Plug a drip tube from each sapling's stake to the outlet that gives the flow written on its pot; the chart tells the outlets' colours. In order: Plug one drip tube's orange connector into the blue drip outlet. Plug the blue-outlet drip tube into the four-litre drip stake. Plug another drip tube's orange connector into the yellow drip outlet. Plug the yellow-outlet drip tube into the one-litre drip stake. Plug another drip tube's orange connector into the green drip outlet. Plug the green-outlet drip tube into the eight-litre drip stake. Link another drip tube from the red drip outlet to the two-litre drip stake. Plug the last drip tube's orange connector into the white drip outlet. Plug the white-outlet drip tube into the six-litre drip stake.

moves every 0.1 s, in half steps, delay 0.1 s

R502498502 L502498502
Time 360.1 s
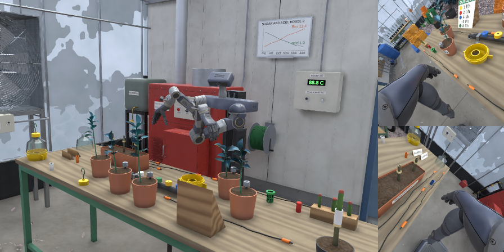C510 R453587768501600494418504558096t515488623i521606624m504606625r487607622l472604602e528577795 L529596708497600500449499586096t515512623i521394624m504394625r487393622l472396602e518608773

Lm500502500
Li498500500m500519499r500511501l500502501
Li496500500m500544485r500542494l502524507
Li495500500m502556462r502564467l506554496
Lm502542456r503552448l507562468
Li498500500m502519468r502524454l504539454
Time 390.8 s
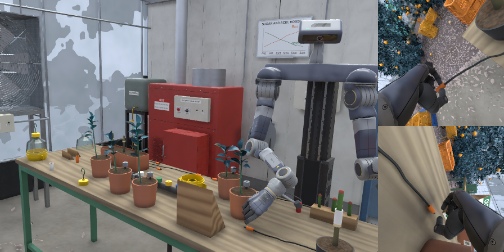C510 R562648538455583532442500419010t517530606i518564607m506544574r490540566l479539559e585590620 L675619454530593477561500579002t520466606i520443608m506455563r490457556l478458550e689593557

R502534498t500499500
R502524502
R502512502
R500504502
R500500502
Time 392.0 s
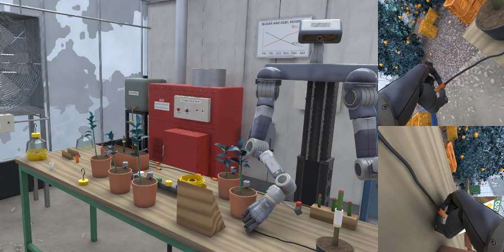C510 R563654538455584531442500418004t518533607i518561608m506543575r490540566l479539559e586590619 L675619454530593477561500579002t520466606i520443608m506455563r490457556l478458550e689593557

Ri501495500
Rt500501498i500496497m500500499r500500499
Rt502511493i502489492m500500497r500500497l500500498
Rt503519488i504483487
Rt503521487i504482487m500500497r500500497l501500497
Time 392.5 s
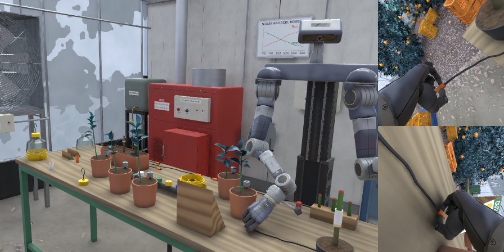C510 R563654538455584531442500418002t518533606i518558607m506544572r490540564l479539558e586590619 L675619454530593477561500579002t520466606i520443608m506455563r490457556l478458550e689593557

Rt502523486i504479486m500500497r500500497
Rt502519489i504483489m500500497r500500497l501501497
Rt501514492i503486492m500500497r500500497
Rt500510494i501490494m500500497r500500497l500500498
Ri502490495m500500497l500500498
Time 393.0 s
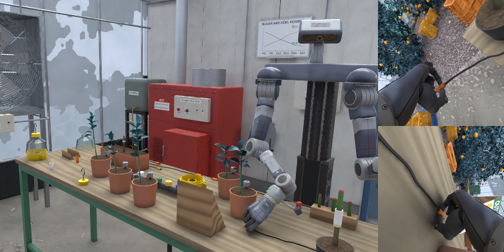C510 R563654538455584531442500418002t518534607i518558608m506544568r490540560l479540554e586590619 L675619454530593477561500579002t520466606i520443608m506455563r490457556l478458550e689593557

Rm500500497r500501497l500500498
hold
R498500502m500500497l500501498
hold
R499500504m500501498r499501499
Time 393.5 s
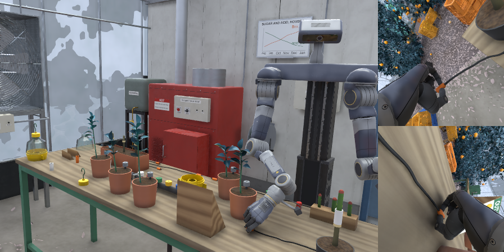C510 R563654538455584531442500418002t518534606i518558608m506544564r490541557l479541551e586590619 L675619454530593477561500579002t520466606i520443608m506455563r490457556l478458550e689593557

hold
hold
R499496504t501511494i502489493m500501500r500501499l500501500 L500494502t501489495i501511493
R499492504t501512494i502488493 L502488502
R500484502r500501499 L501482504
R500476502 L501476504i497512492
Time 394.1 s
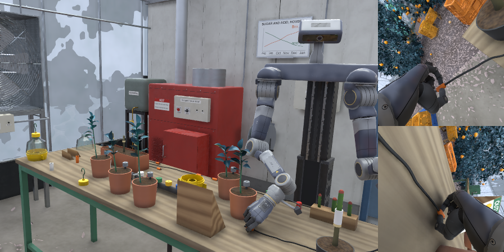C510 R563653538455584531442500418003t518534606i518558608m506545563r490542556l478542551e586590619 L675618454530593477561500579002t519466606i524444608m506455563r490457556l478458550e689593557

R501466504498500498500 L501466504t502488494
R504456509499500496500 L505458507503500505500t503487494i497513491
R504448509492500488500 L507454507510500512500t503487493
R505438507486500481500 L509450506514500519500t503486493
R505422505483500474500 L507442506518500524500i502513492
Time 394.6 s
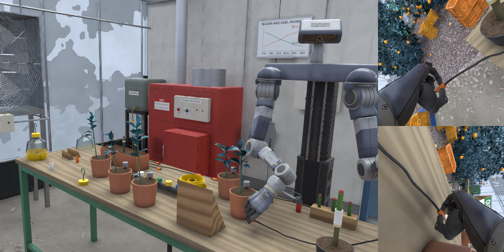C510 R564641539461588527442500418003t518534606i518558608m506545563r490543556l478542551e586592625 L676608455524595482561500579002t521466606i519443607m506455563r490457556l478458550e691590551

R509410504481500472500t501513493i503487492 L505440507521500527500
R513404498479500471500t502516491i504484490 L498442508523500529500
R516402493480500469500t502519489i504482488 L496444509522500531500
R514398491480500469500t502518489 L494446509523500529500
R515398489480500469500t502519489 L491448506523500529500
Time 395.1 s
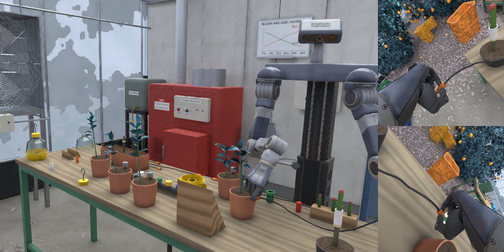C510 R568616537487599509443500418003t518534607i518558608m506545563r490543556l478542551e586592627 L675593457497600502561500579002t521466606i518443607m506455563r490457556l478458550e695583537

R517400485480500469500t502521487i504480486r500501500 L487448505523500529500
R518400483480500469500 L484450507523500529500
R518402481480500469500t502516491i503484490m500500499r500501499l500501499e471480461 L480452510523500529500t499486492
R519408477480500469500t501512493i502488492 L476454509523500529500
R519412475480500469500 L471454511523500529500
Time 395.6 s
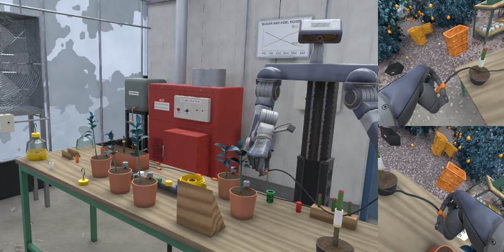C510 R574589530516598489443500418003t517534607i519558608m506545562r490543556l478542550e579588618 L670579459471593523562500579002t521466606i518443607m506455563r490457556l478458550e695575527

R520416471480500469500l500499500 L467454512522500531500
R520424469478500469500 L461454512520500531500
R519432469478500469500 L458456514521500529500
R516444473481500474500 L458460514520500524500e490492490
R513456476484500476500 L463466513518500522500e499496496
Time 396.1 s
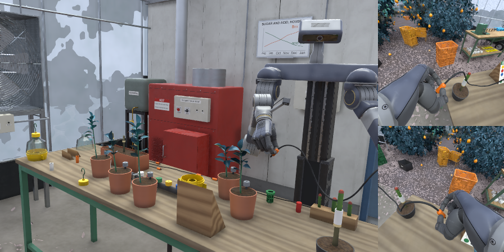C510 R580568521542586470443500418002t517534606i520558608m506545562r490544555l478542550e577583609 L659566462447574541562500579002t521466606i518443608m506455563r490457556l478458550e692572523

R510468480487500481500 L469472512514500519500e502498498
R509476486489500485500 L476480509509500514500e498500500
R506488493 L486488507505498507500
R500496500496500497500t503511494m500500501r500500501
L499498504500500502500
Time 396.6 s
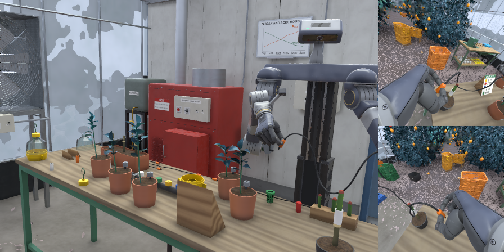C510 R583561515553576463443500418002t517534606i520558608m506545562r490544555l478542550e577582607 L652560464439563548561500579002t521466606i518443608m506455563r490457556l478458550e691572523

hold
hold
hold
hold
hold
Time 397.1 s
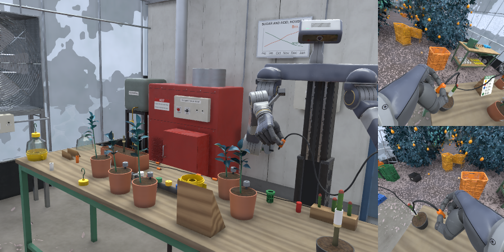C510 R583561515553576463443500418003t518534606i520558608m506545563r490543556l478542550e577582608 L652561464438562548561500579002t521466606i518443608m506455563r490457556l478458550e691572523

Lt499486492
hold
hold
hold
hold
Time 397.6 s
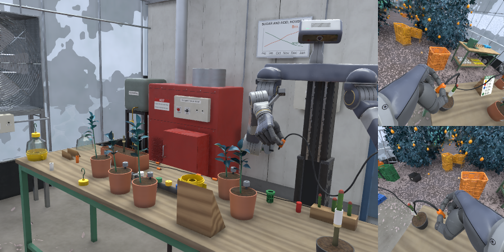C510 R583561515553576463443500418003t518534606i520558608m506545563r490543556l478542550e577582608 L652561464438562548561500579002t520466606i518443608m506455563r490457556l478458550e691572523

hold
hold
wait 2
B500499501
B498494503
B494485507
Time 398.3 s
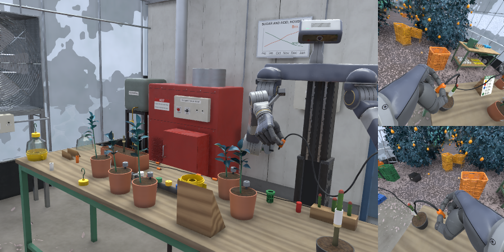C510 R583561515553576463443500418003t518534606i520558608m506545563r490543556l478542550e577582608 L652561464438562548561500579002t520466606i518443608m506455563r490457556l478458550e691572524

Lt499486492 B490474511
B486465515
R495496515 B484457518
B481451521
B480445523
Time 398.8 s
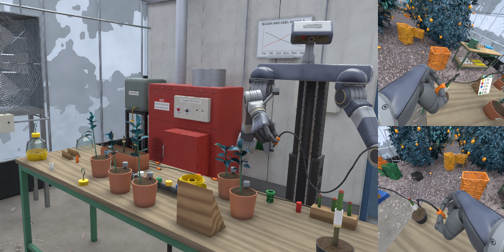C510 R579561529555576465447500415003t518534606i520558608m506545563r490543556l478542550e567582623 L651560482436562544557500582002t518465606i518443608m506455563r490457556l478458550e686572545

B478441525
B478439527
Rt503512494 B477438527
R499498504500500500500 B478439527
B478441526
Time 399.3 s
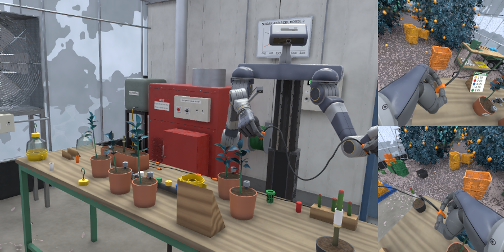C510 R571561552558576471456500410003t519534606i520558608m506545563r490543556l478542550e549582644 L647561512431562538548500588002t518465606i518443608m506455563r490457556l478458550e675572580

B479445524
B481450522
B484456519
B487464516
B490472512
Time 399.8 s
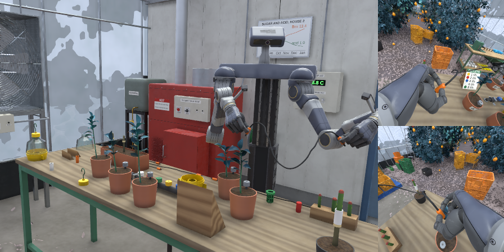C510 R562561571561576477464500407003t520534606i520557608m506545563r490543556l478542550e534582660 L641560538429563531541500591002t518465606i518443608m506455563r490457556l478458550e665572606

B493482508
B496492504
hold
hold
hold
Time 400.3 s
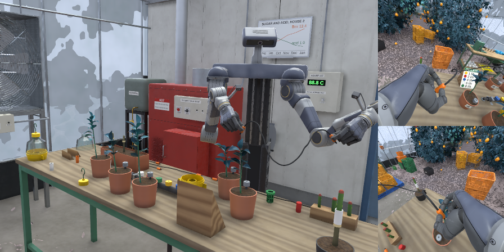C510 R560561575561576478466500406003t520534606i520557608m506545563r490543556l478542550e531582662 L640560543428563530539500592002t518465606i518443608m506455563r490457556l478458550e663572610

hold
hold
hold
hold
hold
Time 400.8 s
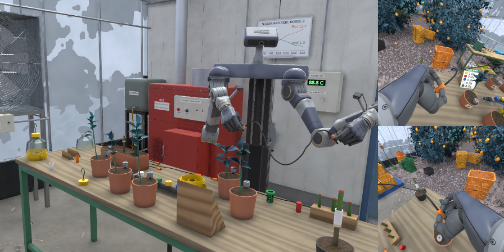C510 R560561575561576478466500406003t520534606i520557608m506545563r490543556l478542550e531582663 L640560544428562530539500592002t518465606i518443608m506455563r490457556l478458550e663572610

hold
hold
hold
R483510513498500498500t500512494 L486506509
R467524522 L474516515500502502500
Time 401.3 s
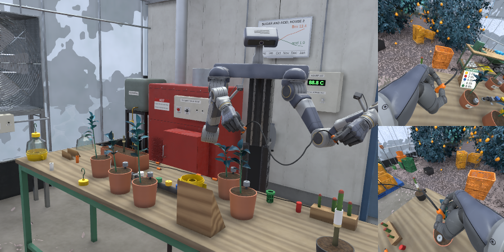C510 R560561575561576478466500406003t520534606i520557608m506545563r490543556l478542550e530583664 L640561543428562530539500592002t518465606i518443608m506455563r490457556l478458550e662573611

R454534527499500496500 L465522520502502502500
R445540532497500493500 L459528520502502502500
R434550536498500491500 L451536523501502504500
R429558541496500491500 L446540526501502504500
R426560542496500491500 L443540527503504505500
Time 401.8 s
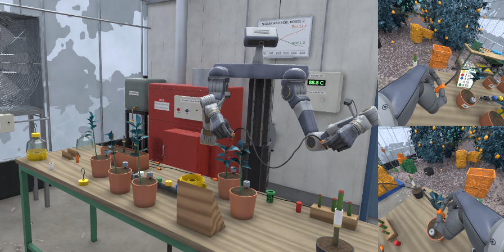C510 R545573583565572476466500406003t520534606i520557608m506545563r490543556l478542550e531591679 L629569548427560532540500592002t518465606i518443608m506455563r490457556l478458550e655581618

R424560542496500489500 L444540525503504507500
R424560542496500489500 L442542525503504507500
R424560542496500489500 L444542525503504505500
R424560542496500489500 L444542525503502505500
R426560542496500489500t500513493i501487492 L443542527503502507500
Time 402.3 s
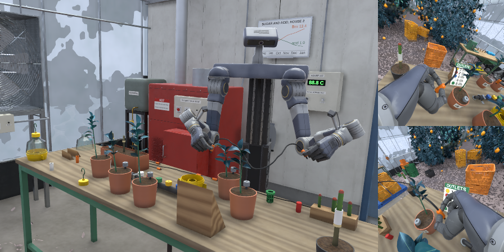C510 R525590594572564474466500406003t520534606i520557608m506545563r490543556l478542550e534594691 L613581555425555537544500590002t518465606i518443608m506455563r490457556l478458550e648588628

R426562542496500489500t501516492i502485491 L443542527503504507500
R426560542496500489500t501518490i502483489 L446542526501504504500
R425560540498500491500t502521487i503481486 L446542526501504504500
R425560540498500491500t502523485i505479484 L444542525503502507500
R426560542496500491500t502525483i506477482 L444542525503502507500
